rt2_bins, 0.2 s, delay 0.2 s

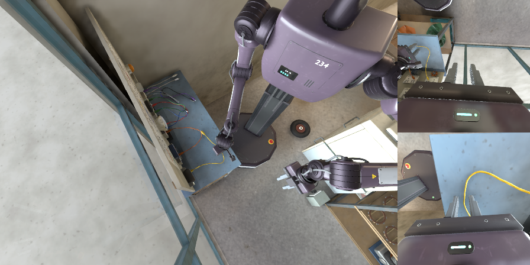R 370 -109 28, 0 0 -100, 93 -38 0, 24. L 407 199 283, 26 -14 -96, 48 88 0, 30. Base. Camera 632 -44 1125, -24 -21 -95, -56 83 -4

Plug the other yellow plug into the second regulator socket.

0 129 132 141 128 128 128 185 128 128 128 128 128 128 186 128 128 128
